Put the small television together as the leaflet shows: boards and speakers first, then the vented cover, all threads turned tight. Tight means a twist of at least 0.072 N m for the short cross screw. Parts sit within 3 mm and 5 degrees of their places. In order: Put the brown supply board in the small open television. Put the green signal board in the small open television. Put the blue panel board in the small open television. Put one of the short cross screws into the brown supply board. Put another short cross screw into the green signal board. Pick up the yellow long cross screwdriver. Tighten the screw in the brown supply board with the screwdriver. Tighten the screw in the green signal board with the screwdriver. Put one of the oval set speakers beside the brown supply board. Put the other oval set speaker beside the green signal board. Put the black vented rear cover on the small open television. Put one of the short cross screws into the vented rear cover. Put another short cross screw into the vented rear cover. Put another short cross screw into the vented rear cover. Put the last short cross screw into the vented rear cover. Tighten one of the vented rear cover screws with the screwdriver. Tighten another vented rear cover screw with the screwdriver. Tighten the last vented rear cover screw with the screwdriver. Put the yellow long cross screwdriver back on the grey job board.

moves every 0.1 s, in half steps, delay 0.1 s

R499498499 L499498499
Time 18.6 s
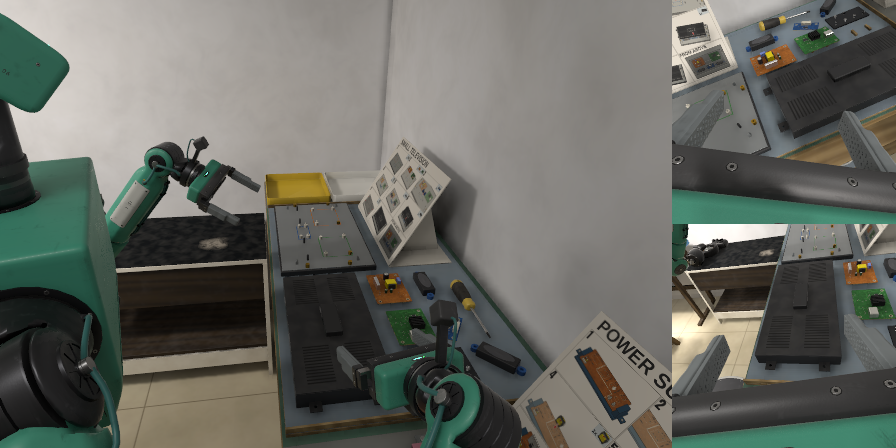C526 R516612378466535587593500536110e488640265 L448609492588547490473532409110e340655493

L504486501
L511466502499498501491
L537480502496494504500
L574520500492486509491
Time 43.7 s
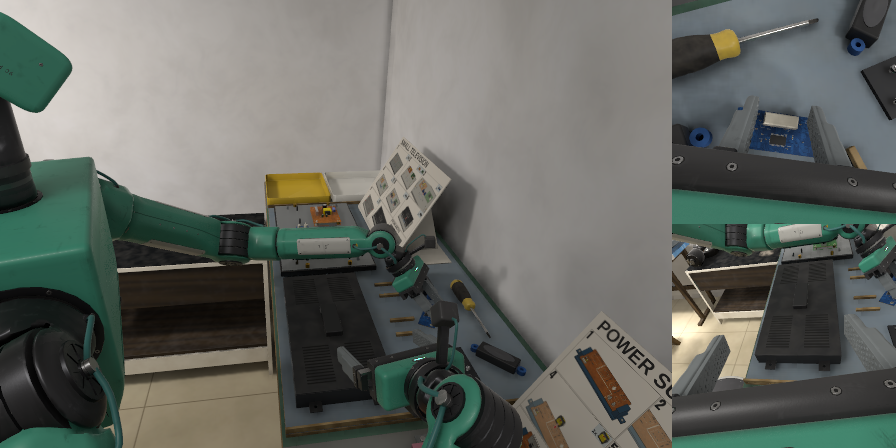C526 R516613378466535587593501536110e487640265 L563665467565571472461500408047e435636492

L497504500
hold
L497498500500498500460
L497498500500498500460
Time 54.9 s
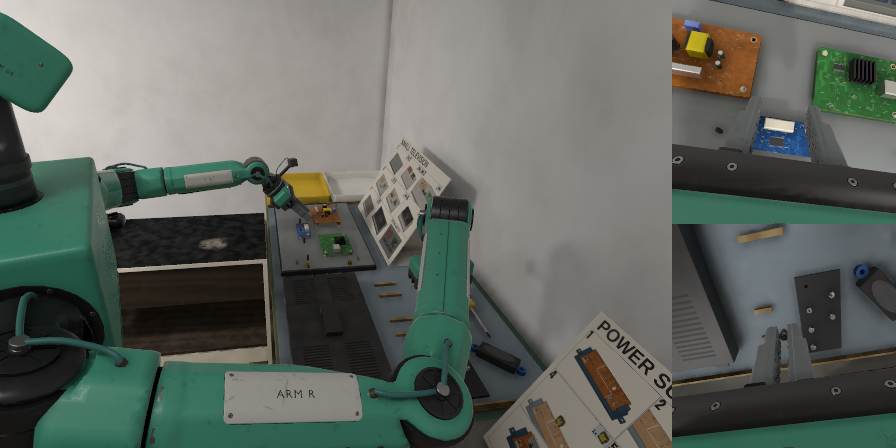C526 R549639429501600500598499517008e524605343 L480650565570571512517500402042e354614527

R467478483e511464477
R483488489e505478489
hold
hold
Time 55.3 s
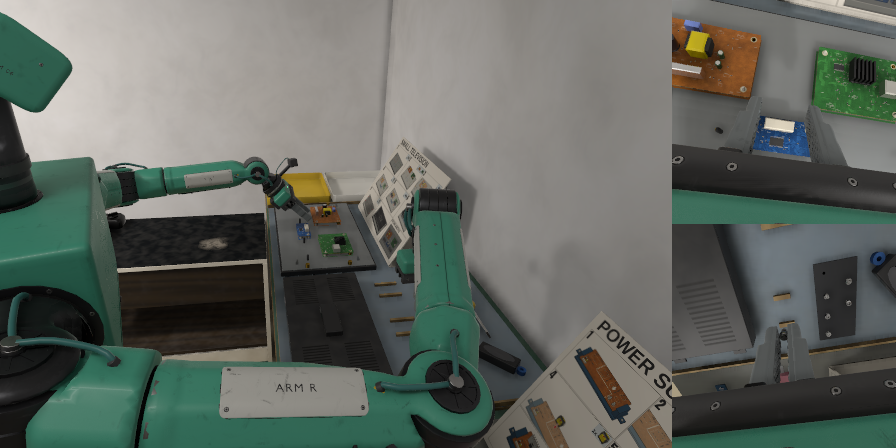C526 R543635426500600499598500517008e526598337 L480650565569571512517500402042e354614526

hold
B501502500
B503508501
B507517502
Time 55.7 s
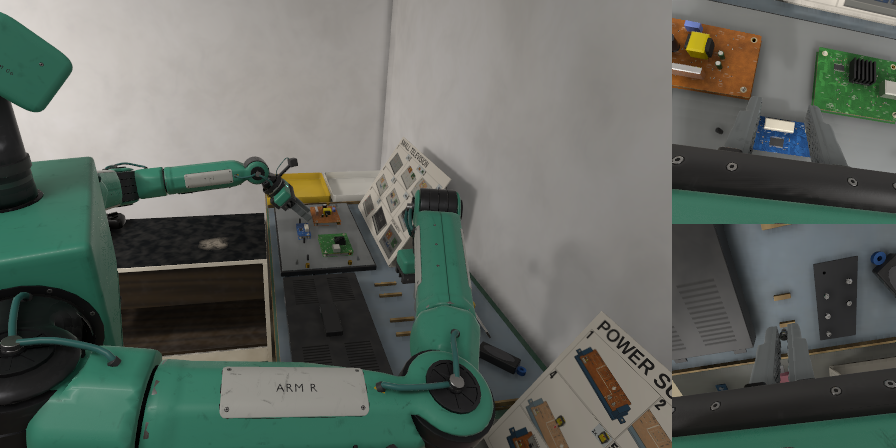C526 R543635426500600499598500517008e526598337 L480649565569571512517500402042e354614527

R497500503500500500500 B511526502
B514534503
B517542504
B520549505
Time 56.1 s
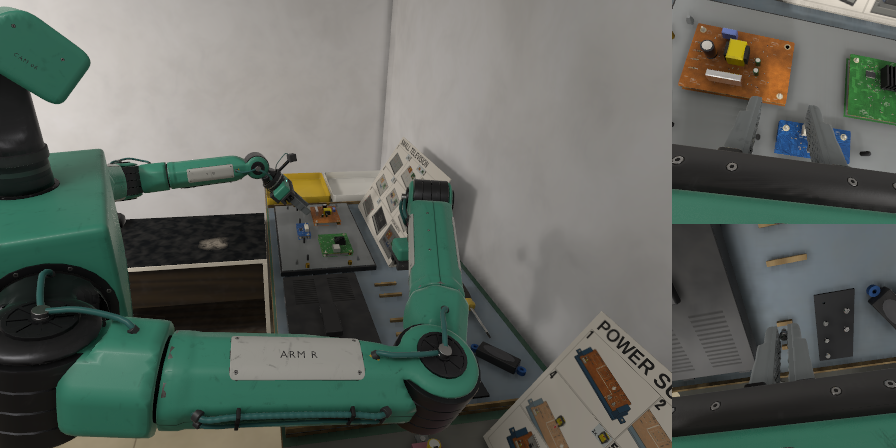C526 R542635440500600500598500518008e526598349 L477650578569571513518500402042e352614537

B523555505
B525560506
B526563506
B527566506
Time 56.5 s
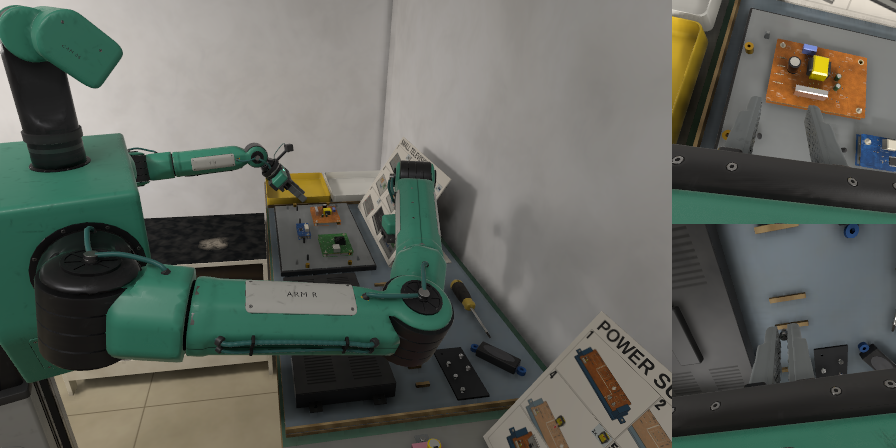C526 R539635468500600500598500520008e525598375 L473650605569571514520500402042e348614561

B527567506
B527566506
B527564506
B526562506
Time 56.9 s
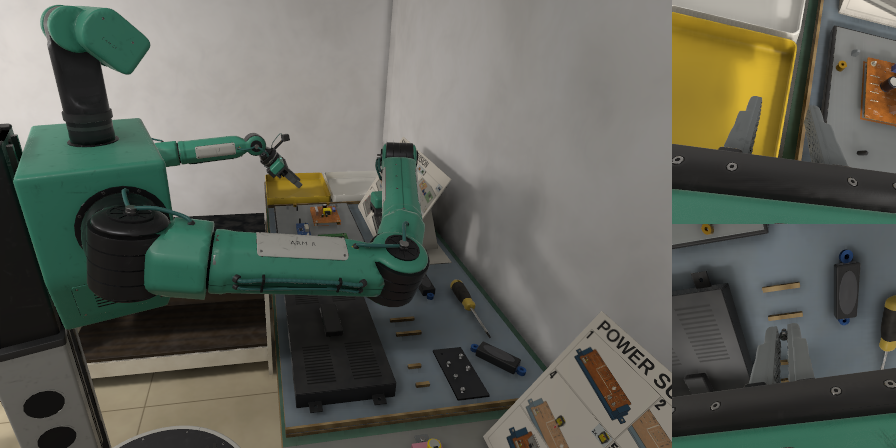C526 R536635501500600499598500521008e523598407 L466650637569571515521500402042e343614590

B523557506
B521551505
B519545504
B516538503
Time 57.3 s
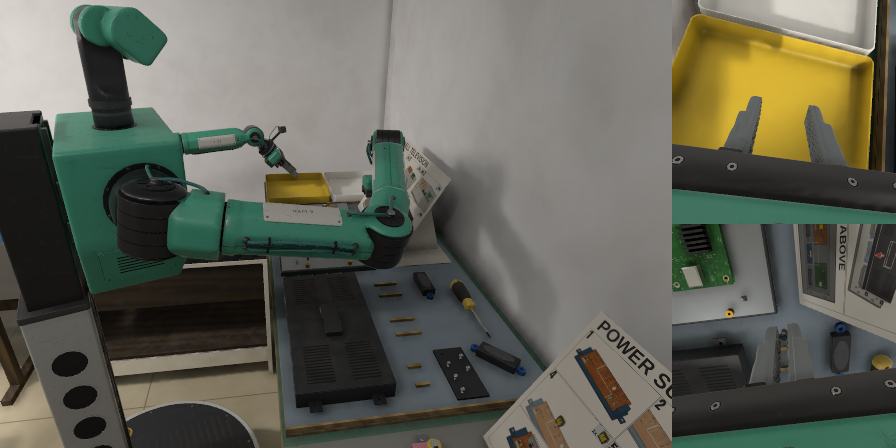C526 R532635528500600499597500523008e521598435 L461650663569571516523500403042e338614615

B512530503
B509521502
B505512501
hold
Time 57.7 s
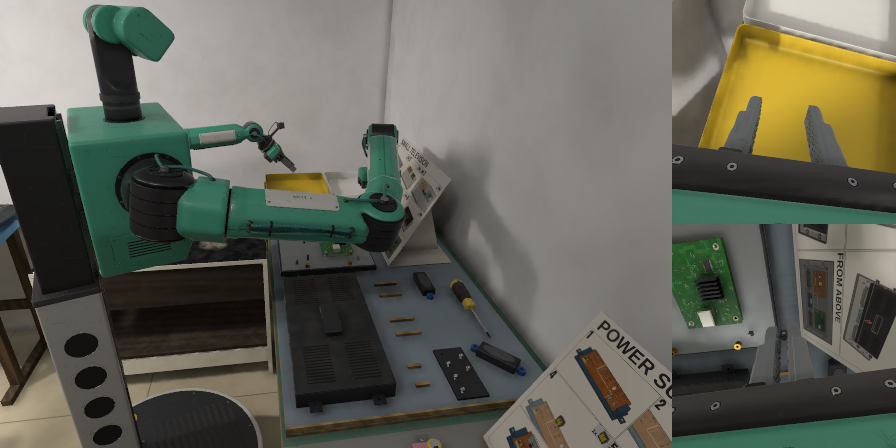C526 R530635542500600499597500523008e519598450 L458650676569571516523500403042e335614629

hold
hold
hold
hold
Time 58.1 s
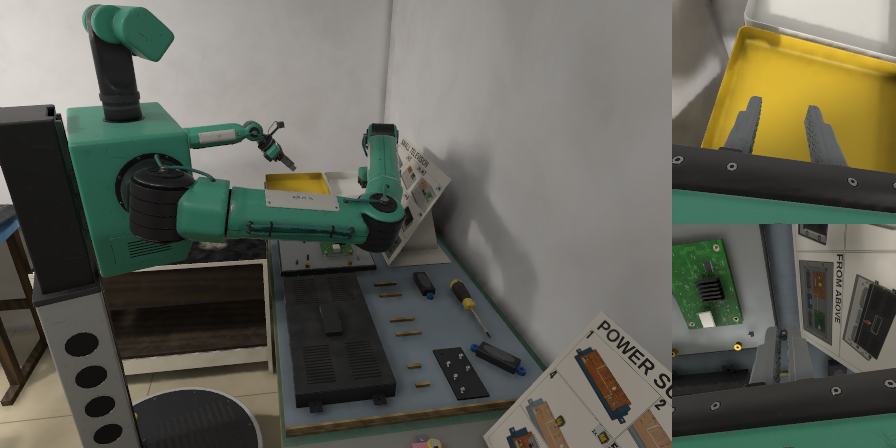C526 R530635541500600500597500523008e519598451 L458649676569571517523500403042e335614630

R497478500e503474506 L499498499
R493462504e503460508
R475478529e495470534
R454514561
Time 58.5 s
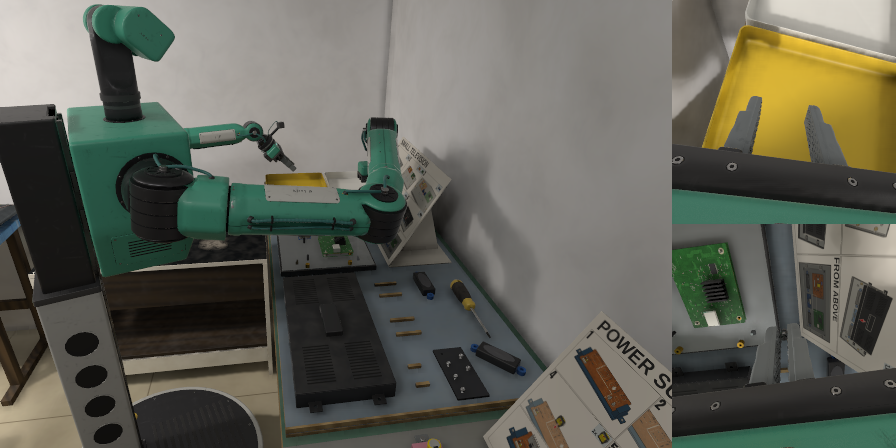C526 R529631543500600500597500523008e520594452 L458649676569571517524500403042e335614630

R442536583
R439542588500502500500
R438542587
R436542586
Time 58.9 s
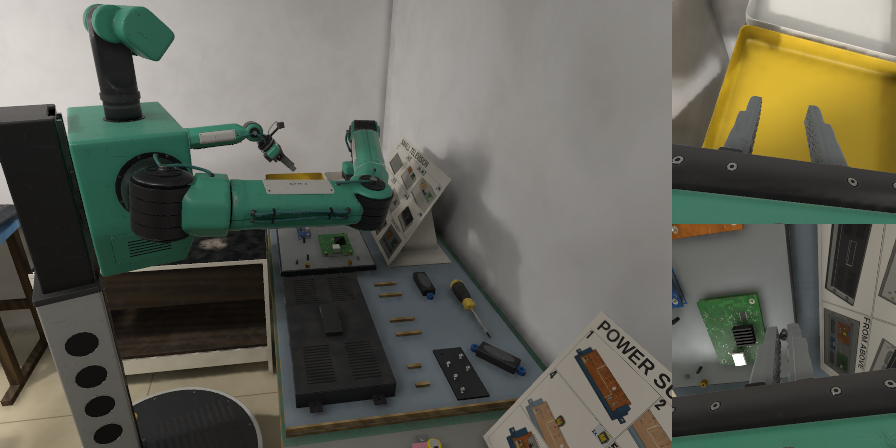C526 R518638560500600499597501523008e515594467 L458650676569571517524500403042e335614630

R438542584
R439542580503502500500
R454544561
R472548539
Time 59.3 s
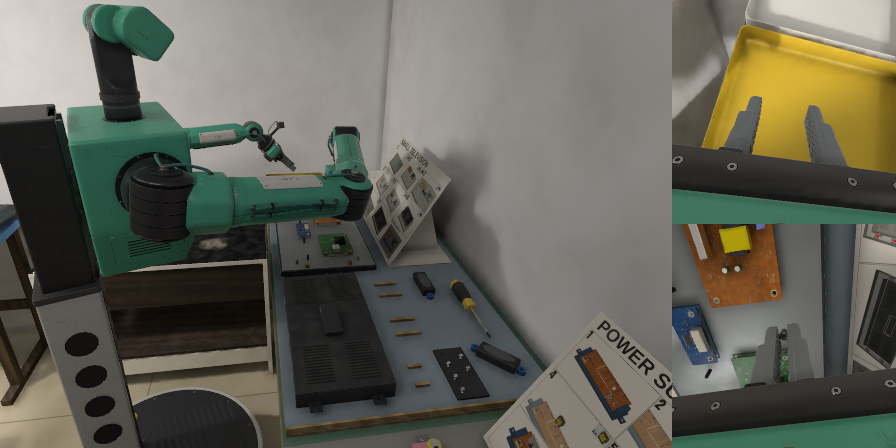C526 R505647578500600499598501522008e506598484 L458650676569571517524500403042e335613630

R488544516
R496532502
R500516497
hold
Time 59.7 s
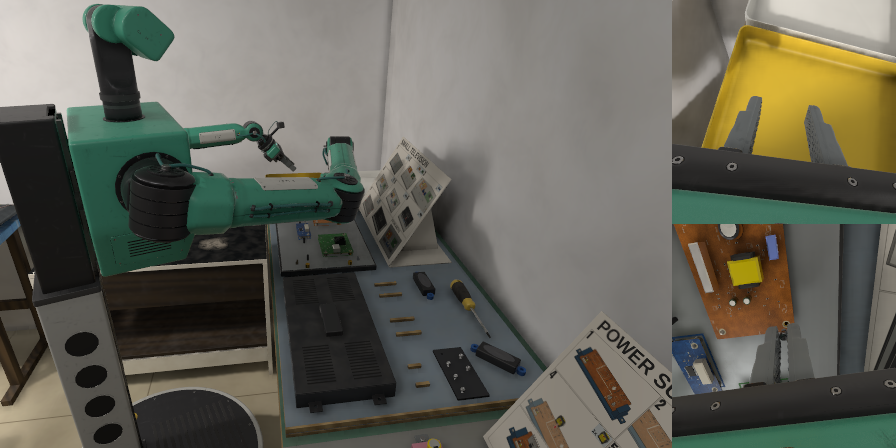C526 R503656582500600500598500522008e501601489 L458649676569571517524500403042e335613630

R498500496
hold
hold
R503506494
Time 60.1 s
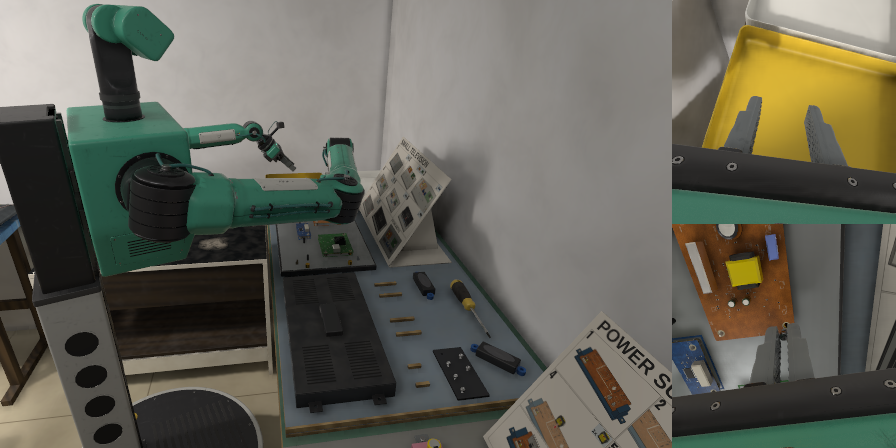C526 R503656582500600500598500522008e501602488 L458649676569571517524500403042e335613630

R504514493
R503518491
R500516494
R499512499
